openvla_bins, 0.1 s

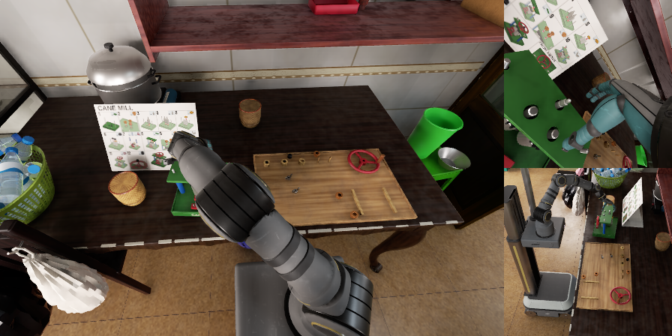R -157 -32 773, 17 58 80, -1 -81 59, 81, tips 13 -13 102, 18 80 105, 4 80 105. Base. Camera 1543, 0 -61 -79

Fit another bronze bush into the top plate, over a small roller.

145 124 134 127 124 127 198 128 131 128 128 125 128 128 126 128 128 128 128
